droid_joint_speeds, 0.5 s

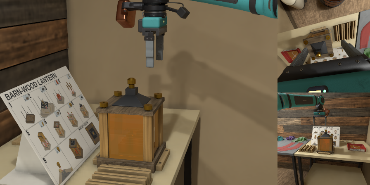R joints 20 -3 85 0 98 -29, 582 -189 333, 1 0 -100, -16 99 0, 110. Camera 160 847 518, 40 -88 -24, -91 -41 -2

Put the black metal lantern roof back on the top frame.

[0.00, -0.01, 0.01, 0.00, 0.00, 0.00, 0.00]
